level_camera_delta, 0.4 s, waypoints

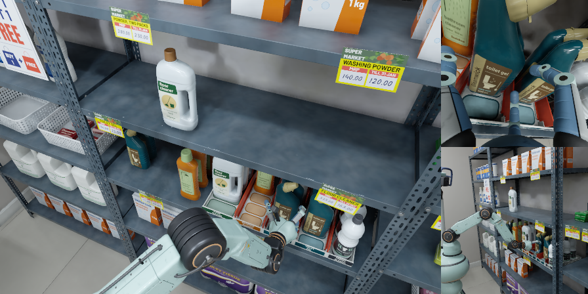R 259 956 660, 51 26 82, 85 0 -53, 103, tips 0 -102 135, 32 19 147, -33 19 147. Base. Camera 1071, 0 69 72, 100 0 0

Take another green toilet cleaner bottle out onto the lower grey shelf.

R517503525500500500499t500500500i500500500m499500499 B500500500
